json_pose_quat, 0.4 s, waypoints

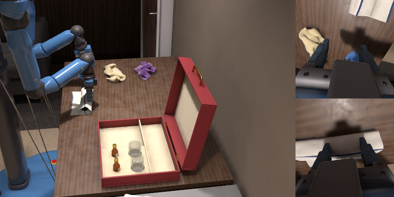R 360 -7 66, 0 0 -100, -1 -100 0, 66. L 353 214 143, 20 0 -98, -98 1 -20, 70. Base. Camera 431 -1816 1172, 12 84 -53, 99 -13 1
{"right": {"position": [0.360, -0.007, 0.066], "rotation": [0.001, -1.000, 0.006, 0.000], "gripper": 0.066}, "left": {"position": [0.353, 0.214, 0.143], "rotation": [0.072, -0.699, 0.708, -0.071], "gripper": 0.070}, "base": [0.000, 0.000, 0.000]}

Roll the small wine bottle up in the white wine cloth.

{"right": {"position": [0.342, -0.007, 0.065]}, "left": {"position": [0.352, 0.214, 0.143]}}
